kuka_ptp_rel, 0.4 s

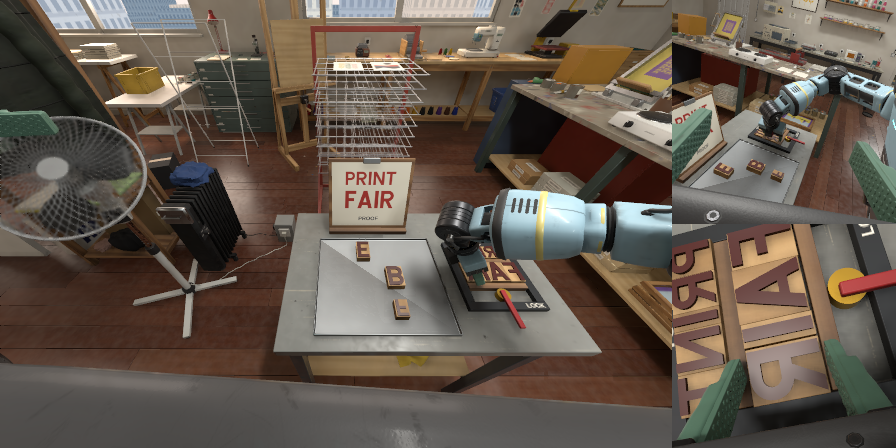R joints 104 38 -118 94 -110 90 147, 483 -344 31, 2 -55 -84, -100 -5 1, 63. L joints 38 46 41 132 -53 83 -7, 275 291 456, 36 -93 -7, -93 -36 -1, 110. Torso joints 496. Base. Camera 124 5 543, 71 4 -71, 6 -100 0

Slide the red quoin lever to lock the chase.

R: PTP_REL {A1 2.83, A2 2.05, A3 0.65, A4 3.86, A5 0.28, A6 1.98, A7 -1.54}
L: PTP_REL {A1 -0.02, A2 -0.01, A3 0.03, A4 0.05, A5 0.01, A6 -0.01, A7 0.04}
